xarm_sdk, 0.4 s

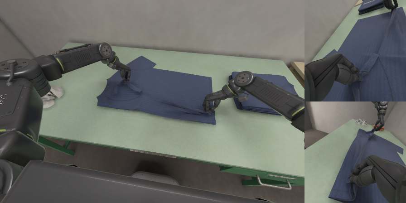R 482 -224 853, -38 0 -92, 21 97 -9, 0, tips 13 34 105, 19 42 106, 3 43 105, -11 38 102, -24 40 92. L 596 232 886, -27 0 -96, -70 68 20, 0, tips 13 -33 105, 19 -45 106, 1 -44 106, -11 -38 102, -23 -39 92. Base. Head 9 54. Camera 127 11 1380, 57 9 -81, 15 -99 0
right.set_servo_cartesian([482.3, -223.7, 853.4, -174.3, -21.9, 165.6])
right.set_gripper_position(0)
right.move_thumb(12.8, 33.6, 104.7)
right.move_index(18.9, 42.3, 105.6)
right.move_middle(2.8, 42.6, 105.0)
right.move_ring(-10.7, 38.2, 102.0)
right.move_little(-23.5, 39.6, 92.0)
left.set_servo_cartesian([595.9, 232.1, 885.8, 168.5, -10.8, -132.1])
left.set_gripper_position(0)
left.move_thumb(12.6, -33.3, 105.3)
left.move_index(18.7, -45.0, 106.4)
left.move_middle(0.9, -43.7, 105.6)
left.move_ring(-10.7, -38.1, 102.2)
left.move_little(-23.3, -39.5, 91.9)
base.move(0.0, 0.0, 0.0)
head.move(8.6, 54.3)

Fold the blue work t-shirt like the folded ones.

right.set_servo_cartesian([493.0, -225.8, 838.3, -173.3, -24.0, 164.4])
right.set_gripper_position(4)
right.move_thumb(18.5, 72.0, 79.5)
right.move_index(13.9, 18.3, 91.6)
right.move_middle(4.3, 32.0, 99.4)
right.move_ring(-10.4, 38.5, 102.6)
right.move_little(-23.4, 39.6, 92.0)
left.set_servo_cartesian([619.5, 229.3, 849.6, 168.1, -10.5, -131.0])
left.move_thumb(18.3, -74.0, 78.9)
left.move_index(15.3, -19.8, 92.6)
left.move_middle(4.1, -32.6, 99.5)
left.move_ring(-10.5, -37.8, 101.6)
left.move_little(-22.9, -39.9, 91.8)
base.move(-0.1, -0.2, 0.0)
